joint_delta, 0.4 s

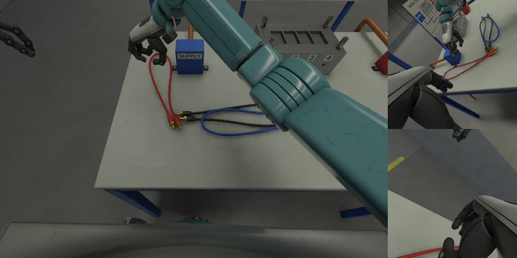R joints 75 -14 -42 50 53 -76 -27, 562 133 151, 0 0 -100, 31 95 0, 10, tips 18 29 106, 18 65 108, 6 43 74. L joints 45 63 -1 95 92 -100 -32, 450 421 245, 0 0 -100, -64 76 0, 96, tips 15 12 123, 21 -104 125, 4 -107 125. Torso joints 311. Base. Head 1 59. Camera 135 1 501, 51 1 -86, 2 -100 0

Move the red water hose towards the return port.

R500502503496503501494500t500500500i500500500m500500500 L510496490500495499504500t500500500i500498499m500500500 B513484504 E500500
